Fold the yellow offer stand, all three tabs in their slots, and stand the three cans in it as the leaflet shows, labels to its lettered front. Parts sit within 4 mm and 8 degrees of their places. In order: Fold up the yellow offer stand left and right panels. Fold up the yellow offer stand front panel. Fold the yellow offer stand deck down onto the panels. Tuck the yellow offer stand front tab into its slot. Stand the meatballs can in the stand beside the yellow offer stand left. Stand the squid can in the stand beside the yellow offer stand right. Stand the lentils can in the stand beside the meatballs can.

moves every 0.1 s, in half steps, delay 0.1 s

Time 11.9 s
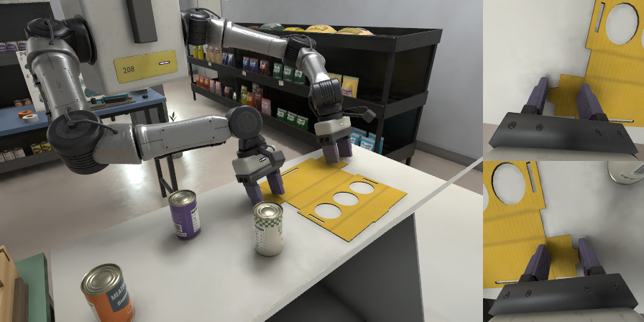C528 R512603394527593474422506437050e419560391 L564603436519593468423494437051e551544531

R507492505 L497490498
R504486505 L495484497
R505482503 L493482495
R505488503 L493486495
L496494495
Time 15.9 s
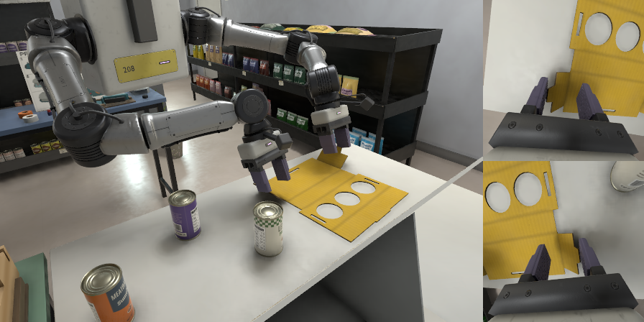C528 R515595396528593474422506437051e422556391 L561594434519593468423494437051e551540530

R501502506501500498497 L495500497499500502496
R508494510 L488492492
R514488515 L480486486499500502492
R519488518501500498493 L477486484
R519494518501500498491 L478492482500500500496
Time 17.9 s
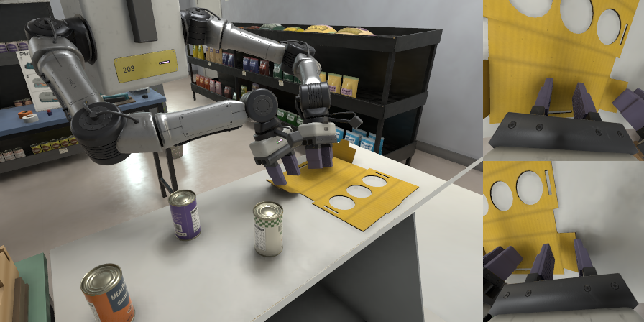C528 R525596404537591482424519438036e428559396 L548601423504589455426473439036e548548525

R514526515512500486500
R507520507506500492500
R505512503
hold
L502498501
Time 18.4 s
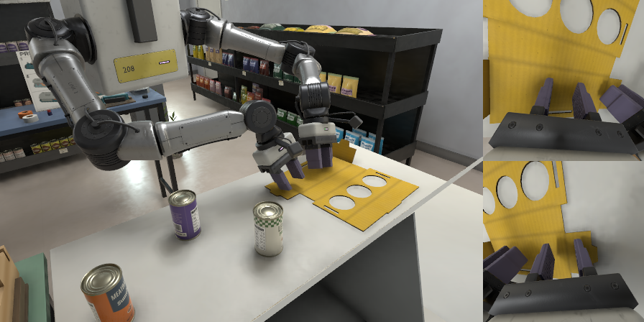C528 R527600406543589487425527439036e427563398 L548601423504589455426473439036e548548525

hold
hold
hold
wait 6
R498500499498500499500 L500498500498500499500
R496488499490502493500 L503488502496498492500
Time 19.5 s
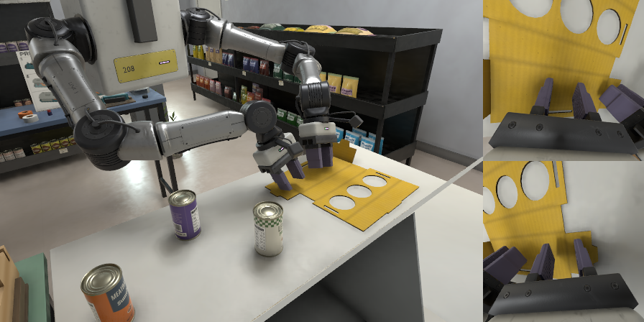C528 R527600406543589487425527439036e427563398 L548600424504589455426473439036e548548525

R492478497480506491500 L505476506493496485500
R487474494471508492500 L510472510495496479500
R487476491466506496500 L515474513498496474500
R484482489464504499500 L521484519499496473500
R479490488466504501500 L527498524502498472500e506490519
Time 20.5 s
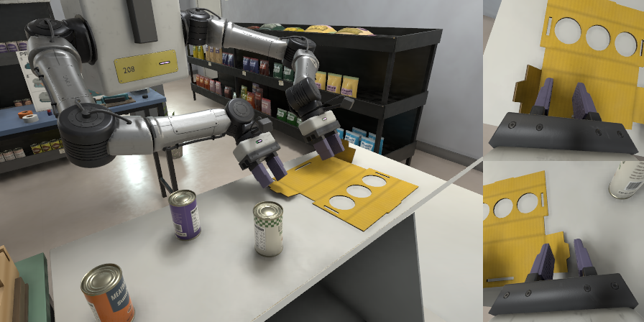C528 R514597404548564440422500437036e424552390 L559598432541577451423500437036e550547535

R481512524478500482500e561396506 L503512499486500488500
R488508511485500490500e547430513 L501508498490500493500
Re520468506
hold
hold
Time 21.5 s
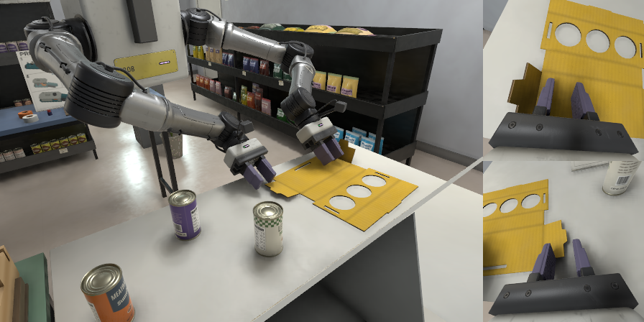C528 R511600408554551433422499437032e433536391 L559600432545570444422500437032e549550537

R512472494529500518500 L500506500
R515478489535500524500 L500506500
R523494482538498526500
R527508475541498526500
R526514477537498523500
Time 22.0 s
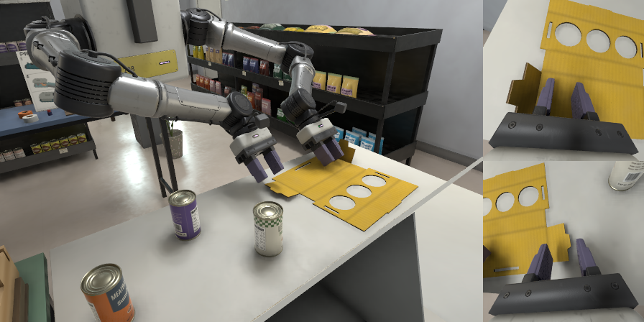C528 R516595405542578453423503437050e430531388 L559601432546569444422500437032e549551537

R522512479532500520500e510498507
R515510486526500515500
R512506489519500511500
hold
R501502498503500502500
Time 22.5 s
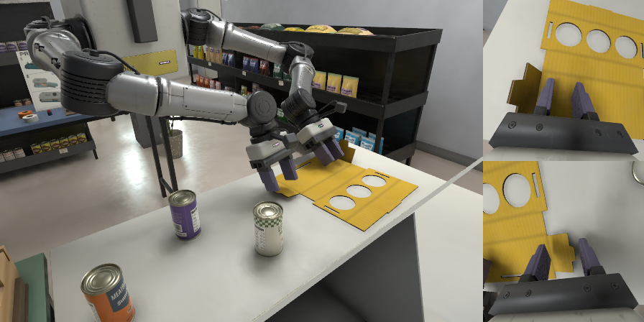C528 R521598400529592474422507438050e432531389 L559601432546569444422500437032e549551537

hold
hold
hold
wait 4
R497500501
hold
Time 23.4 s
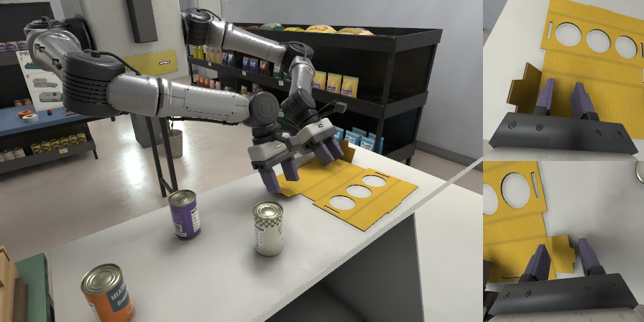C528 R521598400528592475422507438050e432531389 L559601432546569444422500437032e549550537

hold
hold
R502518504500498500500
R507532507
R509526508 L499508502
R509506508
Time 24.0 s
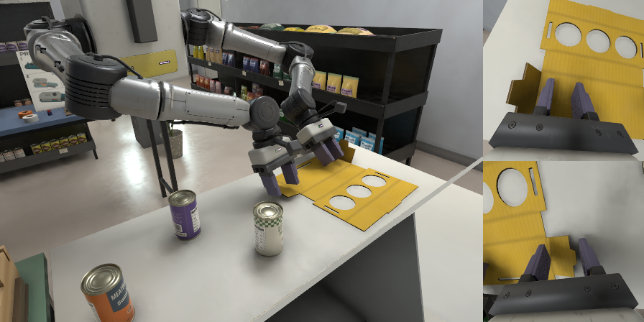C528 R521601400529593475422507437050e433534390 L559601432546569444422500437032e549551537

R508488506
R507478507
R509474511
R514472515500500500495
R517474517
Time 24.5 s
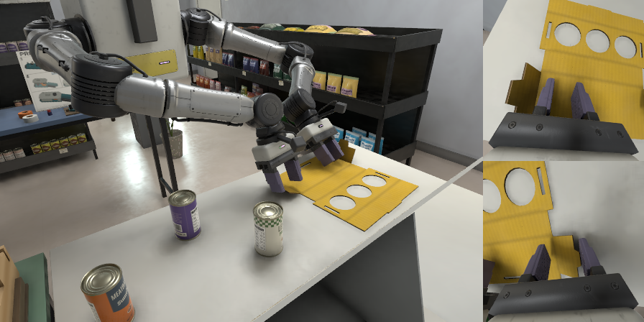C528 R524598402529592475422507437051e436532392 L559601432546569444422500437032e549551537

R521478519500500500489
R522484520
R526490523501500498485
R527500524503500495500
R526508525506500492500
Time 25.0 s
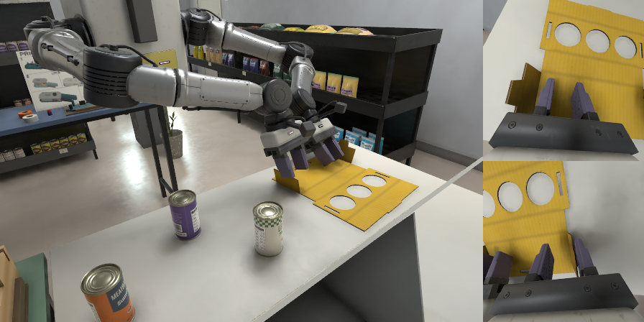C528 R530593407529592475422507437036e441531397 L559601432546569444422500437032e549551537

R524516521512500486500
R521522519515500481500
R513528514515500481500
R508530510512500486500
R504524505506500492500
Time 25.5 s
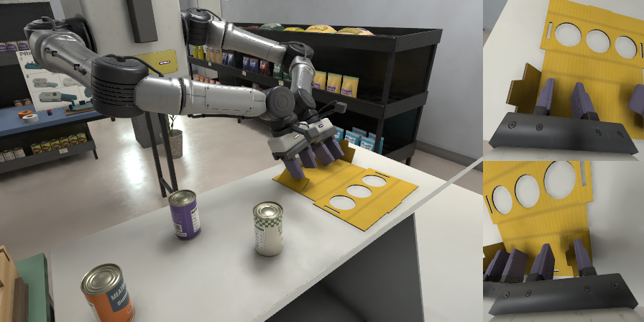C528 R536598412541590485425524439036e440537397 L559601432546569444422500437032e549551537

R502514501
hold
R500506500
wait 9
R500504500
R496494499490502493500
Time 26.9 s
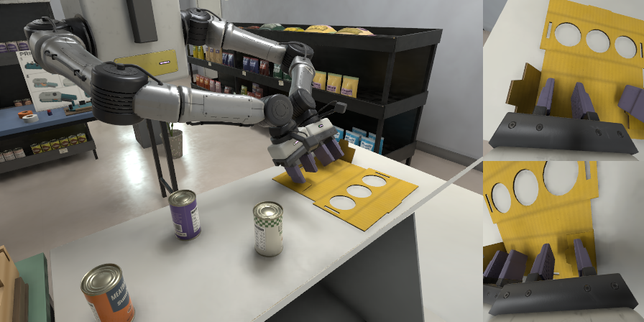C528 R536600412543589486425527439036e440538397 L559601432546569444422500437032e549551537

R492482497479506488500e497478491
R487476494471508492500
R482476490465506498500
R481482489464504499500
R476490489466504501500
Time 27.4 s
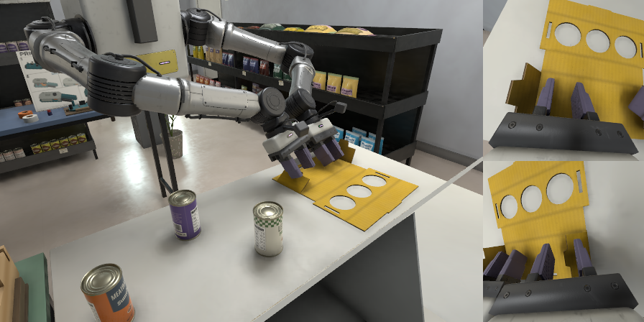C528 R533595411547581464424516438036e440532396 L559601432546569444422500437032e549551537

R463506487466504501500
R450516488464502499500
R453522504467502492500
R466522525471500485496
R476518532475500483500e511518515
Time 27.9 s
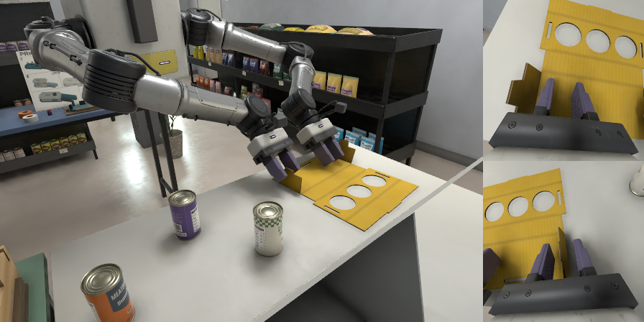C528 R524597409548565441422500437036e440533396 L559601432546569444422500437032e549551537

R480512525478500482500e511516515
R489506512488500489500
R495504504
hold
R499502502500500500500
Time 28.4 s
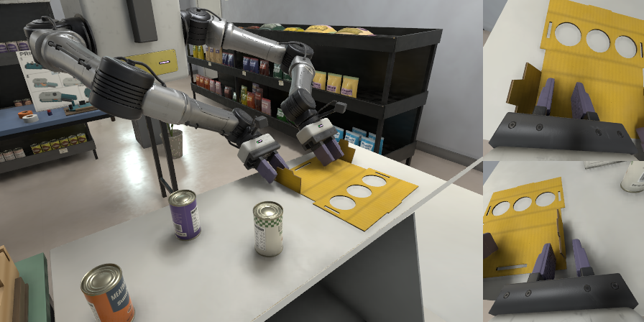C528 R520600414554550433422500437032e441536398 L559601432546569444422500437032e549550537

hold
hold
hold
R500500500500500500468 L500484500510500510516
L502460501520500521500
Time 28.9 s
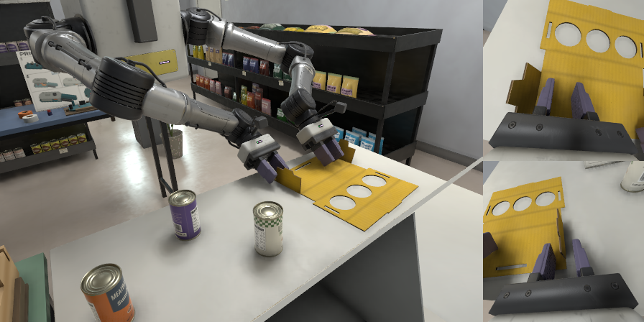C528 R520600414554550433422500437032e441536398 L559600432544572446422500437032e550549536

L511434502523502526500
L520428509523502526500
L532446520523500526500
L538472529523500526500
L537496528516502519500
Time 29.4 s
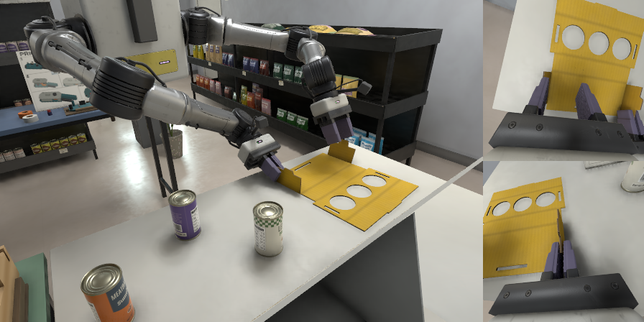C528 R520600414555550433422500437003e441536398 L565586436524590463423495437048e553537535

L528514522509502511494
L515534513
L501542503502500501490
L482530487
L468516476499500502494
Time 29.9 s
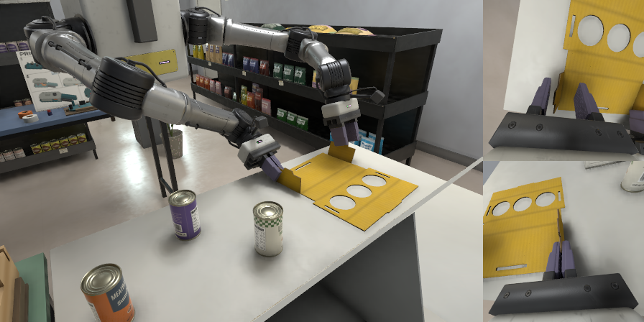C528 R520600414555550433422500437002e441536398 L568593438519593467422493437038e552539534

L466506472497500505500e498500479
L471506475492500509500
L474512477488500514500
L474520482485500519500
L479526485486500517500
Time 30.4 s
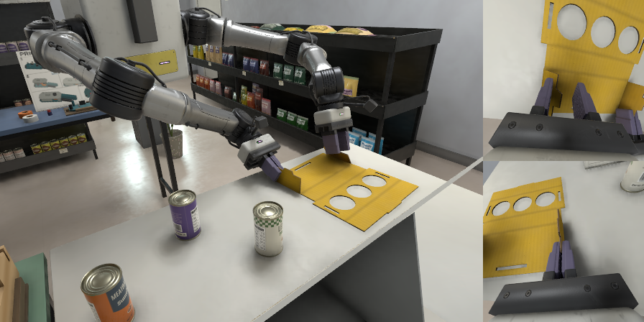C528 R520600414554550432422500437002e441536398 L560596432509591459424480438036e551542531

L487530491489500512500
L492524494494500508500
L497514498
hold
hold
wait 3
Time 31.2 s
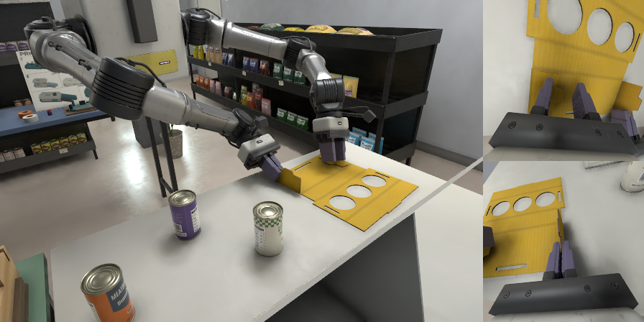C528 R520600414554550432422500437002e441536398 L558600430504589455425473439036e550545531

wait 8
L500502500498500499500
L501490503495498494500
L505478506492496487500
L510472510495496479500
L514474515499496473500
L519484518500496471500
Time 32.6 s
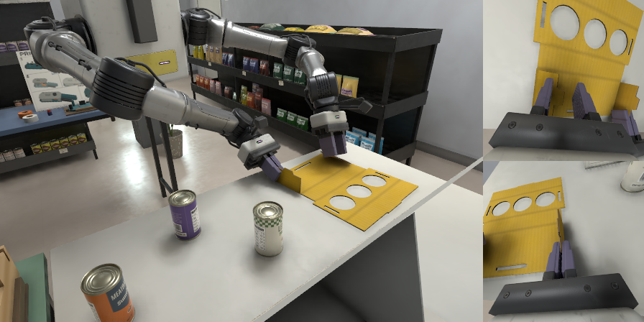C528 R520600414555550433422500437002e441536398 L560595432518586452423482438036e551543535

L524496521499498473500
L532510527500498471500
L536520529500498471500
L525522520493500478500
L511520505487500484496
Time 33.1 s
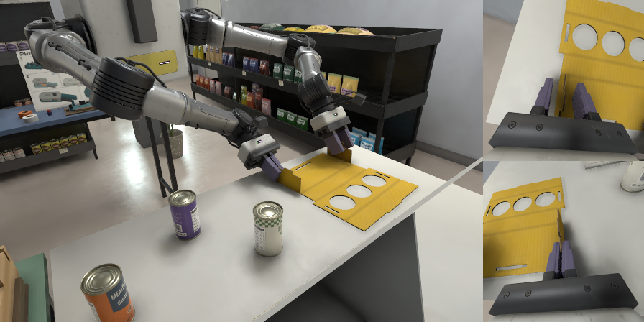C528 R520600414555550433422500437002e441536398 L568597438539578451422500437036e551545541

L503518499485500487500
L499514497486500488500
L500508500490500493500
hold
L500500500500500500500
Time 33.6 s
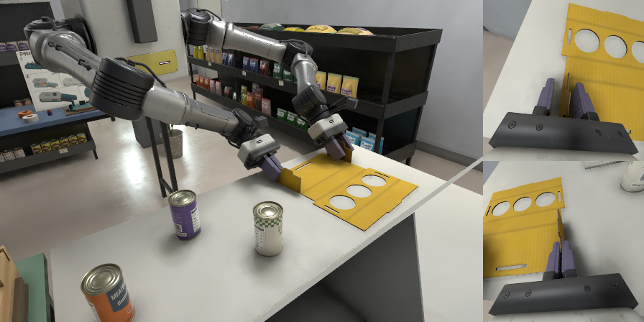C528 R520600414555550433422500437002e441536398 L568600438545569444422500437032e550549544

hold
hold
L500500500
L500500500500500500468
hold
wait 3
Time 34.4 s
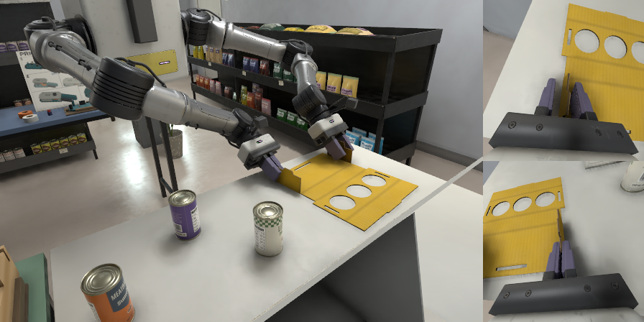C528 R520600414555550433422500437002e441536398 L568600438545569444422500437019e550549543

hold
hold
hold
R500500500502500501500 L500500500502500501500
R494494498510500510500 L494498498510500510500e505484486
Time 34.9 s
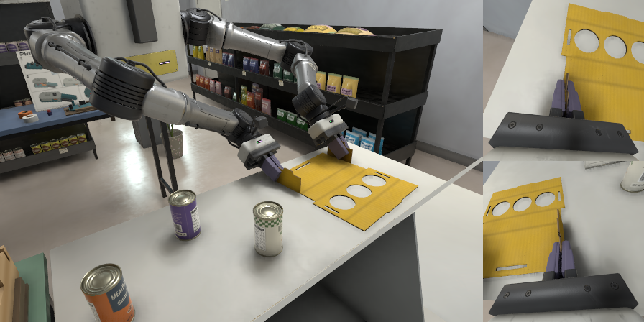C528 R520600414554550433422500437002e441536398 L568600438545570444422500437003e550549543

R486486495522500518500 L485496497522498518500
R480480491531500526500 L479494495532498524500
R476474489539500532500 L474492492537500531500
R476472486544500535500e467460467 L474492492544500535500
R478474482547500537500e471462472 L474494492547500537500
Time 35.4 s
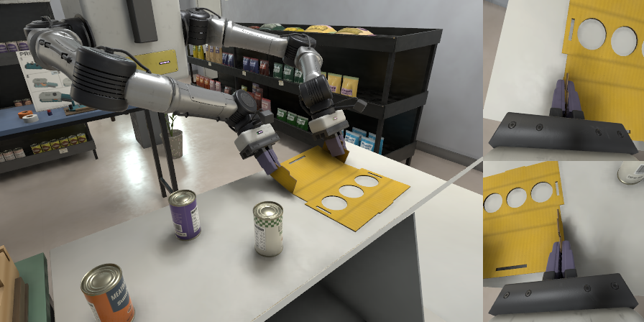C528 R515593412539578452422500437002e434528391 L563598436526591468422500437003e551542532

R480476479546500539500 L472496491547500537500
R482480477546500539500 L472496491547500537500
R489484478546500539500 L480498491547500537500
R497488476545500536500 L490500490545500536500
R508492478541500533500 L498500492541500533500
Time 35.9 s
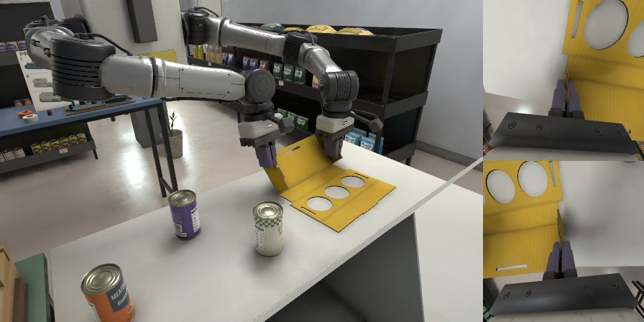C528 R513587406508599490423500437002e432525388 L558597434493599509422500437003e546539509

R512496479534500528500 L503502492536500529500
R511500484527500524500 L503504495528500522500
R508502488519500518500 L502504497521500515500
R499504497504500505500 L500502500505500503500
R493506507488500492500 L497502505490500490500
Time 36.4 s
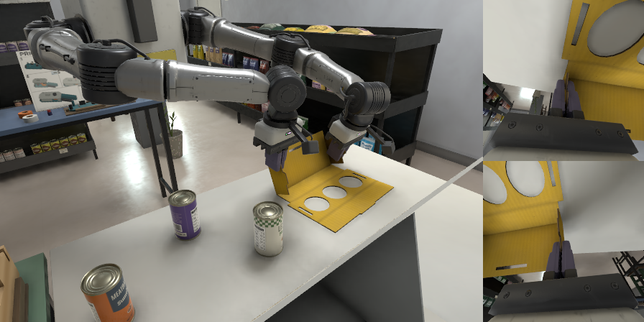C528 R515586402491599511423500436002e439528394 L558597432476593529422500437003e536539492

R488508514478502482500 L494502508478498482500
R486510517472500478500 L494500508472500478500
R482514522460500470500 L494502508463500469500
R480520525453500463500 L492502512455500464500
R479526527448500459500 L493506514450500460500
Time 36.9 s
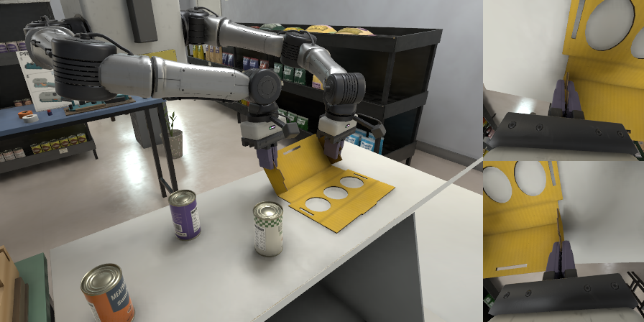C528 R511588406516597480422500437002e430523387 L557597434502600499423501437003e548539515

R480530525448500459500 L492508512448500459500
R485530519453500463500 L493508510453500463500
R488528514459500467500 L495508507459500467523
R493518507475500480500 L498504503475500480500
hold
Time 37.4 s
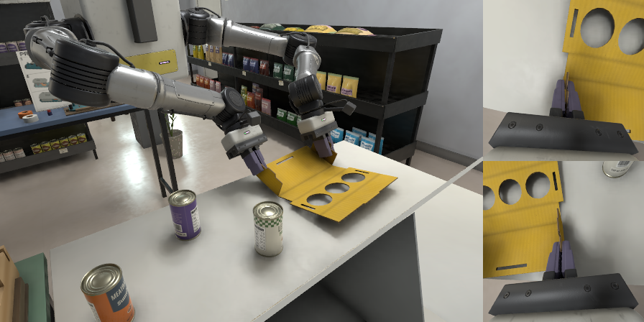C528 R507595411544572446422500437002e431527388 L555599436532587462423501437003e551543533

L501500498
R501500498
R500500500500500500500
hold
hold
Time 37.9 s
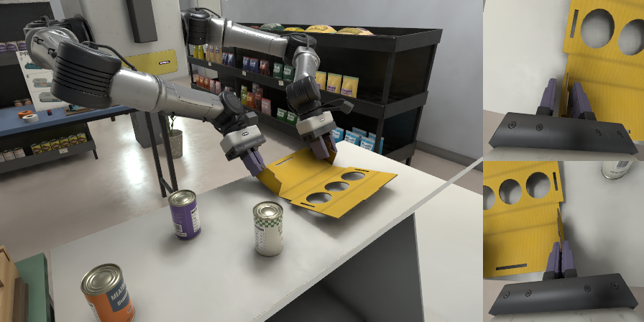C528 R507595411544572446423500437002e431527388 L555599436532587462423500437026e551543533

hold
hold
hold
R503500499
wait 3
R498506503493500493500 L500476500e505482503
R497512505485500487500 L500450500499500502540e508470503
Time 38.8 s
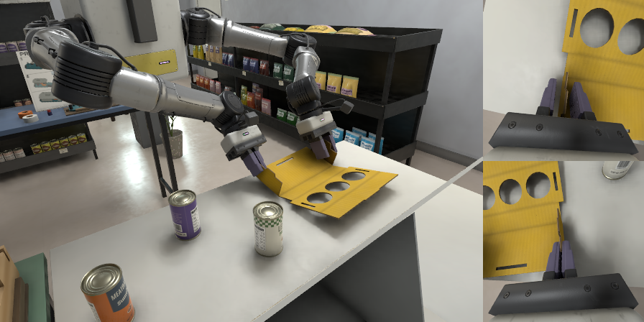C528 R508595411544571445422500437002e431527388 L555598436532587462423500437026e551543533

R495516507481500485500 L502432494498494503540e507468497
R495514507481500485500 L504434488498484506540e504474488
R497516505481500485500 L504454473496472512540e499484470
R496514502483500486500 L506482463494460515540
R497510501488500492500 L507494459493456517540
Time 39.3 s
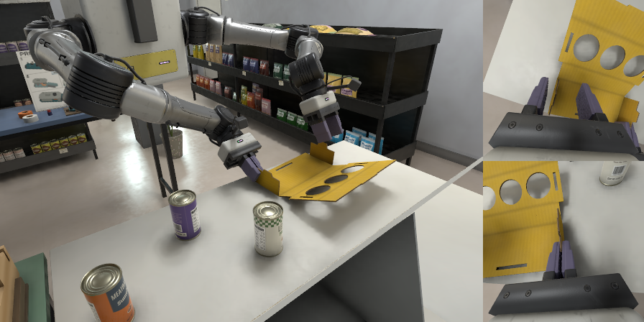C528 R507599413554552434422500437002e434534391 L556583431532588465437492423059e552536528

R499504502 L507498459494454520535
L507498461494454520500
R500502500500500500500 L507496461493456517500
L507496461493456517500
L506496460493456517500
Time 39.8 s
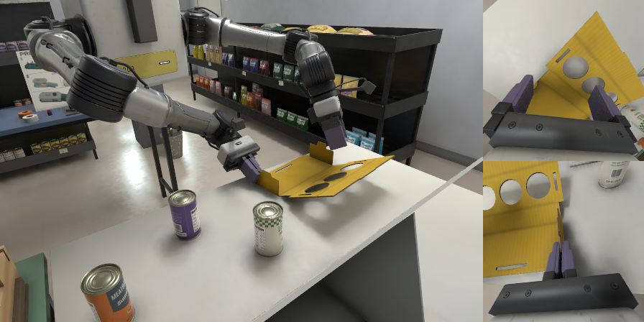C528 R506600413555550433422500437002e435534392 L558583420529592472477479405094e548539514

L506496460493456517500
L506496460493454517500
L506498460492454519500
L506496460492456519500
L507496461495456518500
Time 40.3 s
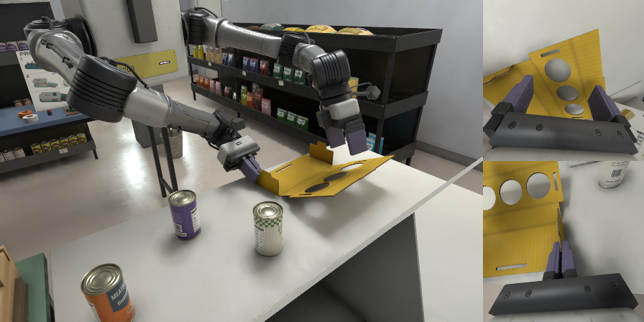C528 R506600413555550433422500437002e435534392 L560582409523595478523472407094e541540501

L506494460493456517500
L503496463494460515500
L504498469495466514500
L504498476495472511500
L503496482495480507500
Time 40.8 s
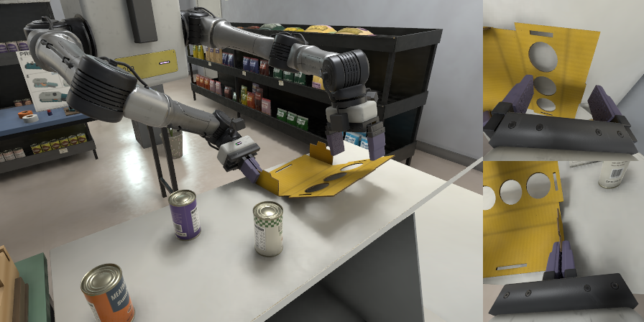C528 R506600413555550433422500437002e435534392 L561581400517597480557474422094e534538488

L501498491498490503500
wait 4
L500500500
hold
hold
L504526498502500501500
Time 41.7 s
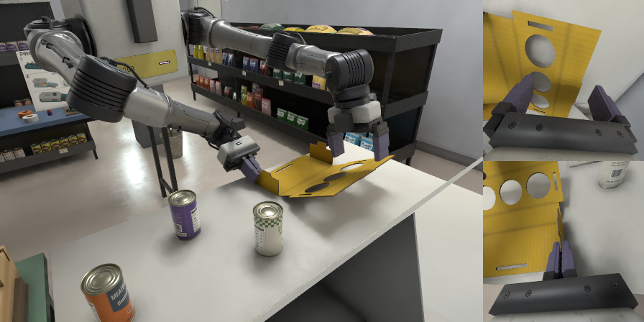C528 R507600413555550433422500437002e435534392 L561581398516597480561474425094e533538487

L507550497503500502500
L503550499
L499534502
L497516508
L492502512
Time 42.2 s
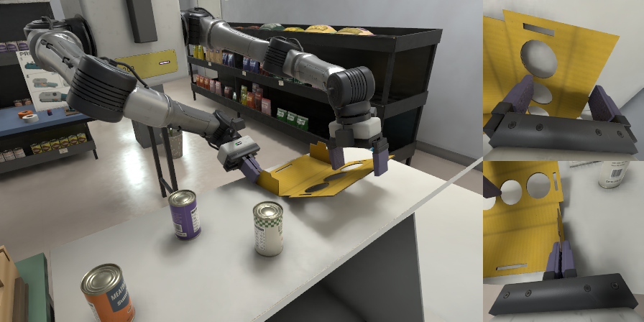C528 R507600413555550433422500437002e435534392 L562590398515597481561476425094e530542485

L489482516
L482468519500500500486
L480458522
L479450524502500501470
L475446529
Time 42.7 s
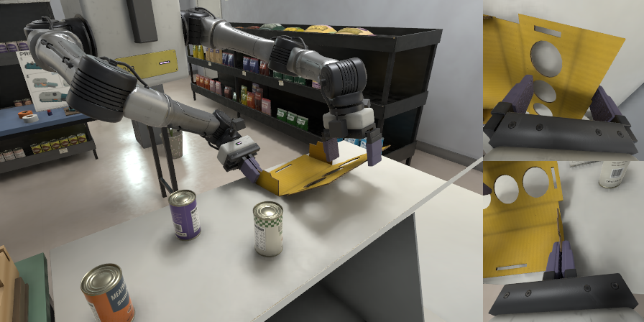C528 R506600413555550433422500437002e435534392 L558583403516597481561475425094e537540493

L472446534500500500460
L467454541502500501463
L462462544502502501460
L460472548502502501464
L459482549502500501460
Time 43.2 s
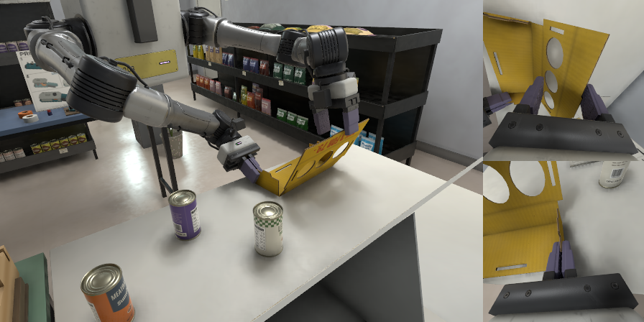C528 R506600413555550433423500437002e435534392 L550569413516597481561475425054e544537504

L461490546503500502500e517498536
L468496539504500505460e512498528
L482500522
L495502507
hold
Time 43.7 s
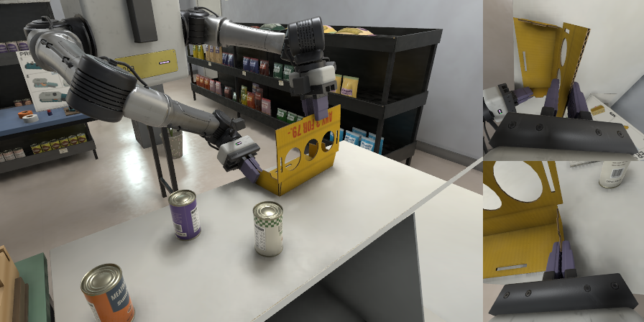C528 R506600413555550433423500437002e435534392 L543566422514597482562477425009e547537510

hold
hold
R502502497 L492506512496502495500
R506502492 L484508523488500489500
R508502488 L478516531476500479500
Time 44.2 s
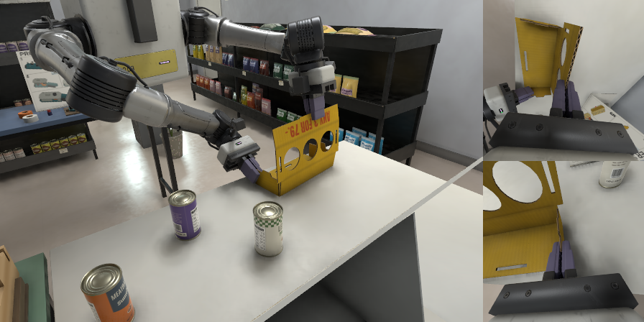C528 R507600412555550433423500437002e435534392 L542566423516597480562474426002e548538513

R509502487 L477522530464500468500
R510502485 L477530530459502464500
R510502485e503496502 L479536527461502465500
R509502484e505496503 L482538522471502475500
R509502484e503498502 L486538517483502483500
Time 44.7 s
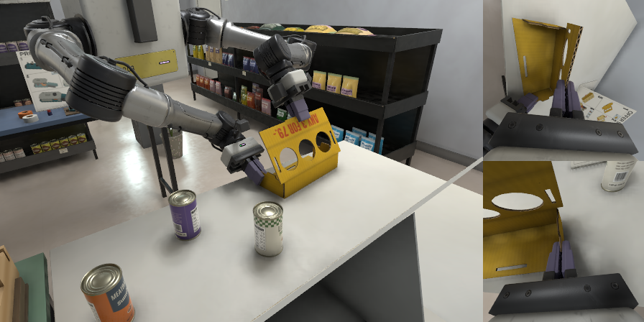C528 R509600410555550433423500437002e435533392 L535571431541576450549435442002e549547529

R509502484 L489538512491500492500
R507502486 L493536510
L492538512
L491542513
L491544513e498512511
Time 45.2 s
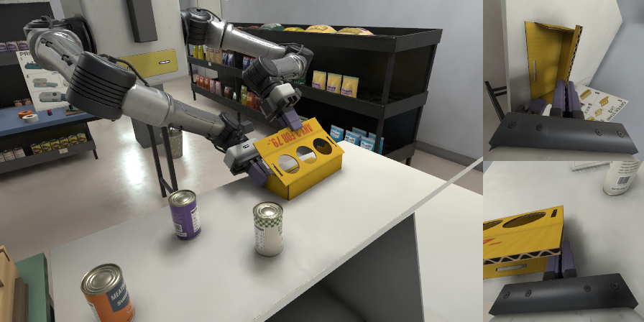C528 R511600408555550433423500436002e435533392 L533579434546569444545428447003e548553533

L493540510
L495534507
L497530505
hold
L502514501
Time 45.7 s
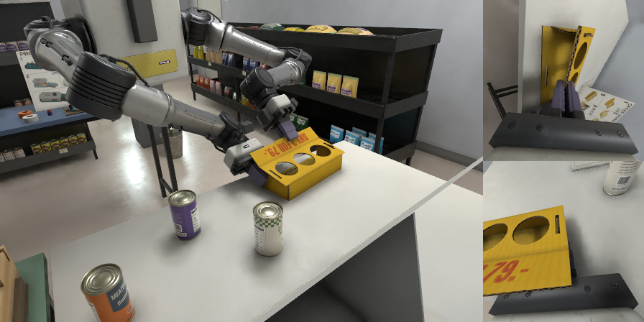C528 R511600408555550433423500436002e435533392 L531586436546569444544428447004e547556535

L502510501
hold
R499502494500502500526
hold
hold
hold
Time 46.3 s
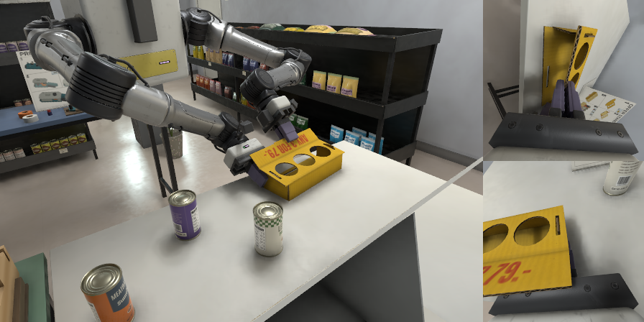C528 R511600407555550433423500437010e435533391 L531587436546569444544428447004e547556535

R501500498
hold
R499498504
R485494521503500502500
R469488542509498508500
